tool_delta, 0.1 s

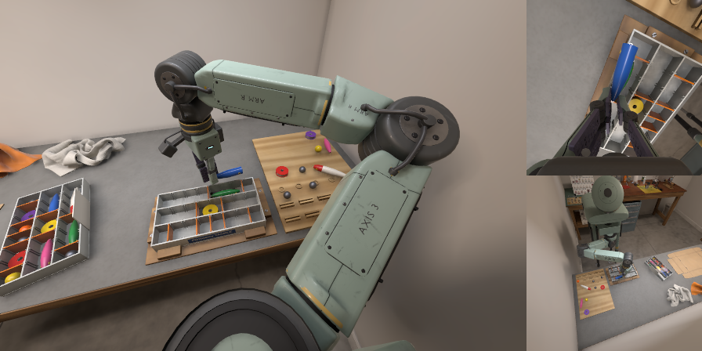R -135 374 358, 0 100 0, 61 0 -79, 8. Base. Head -14 46. Camera 1261, 0 72 69, 100 0 0

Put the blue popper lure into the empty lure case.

R442500501499499505498 B500500500 E500500
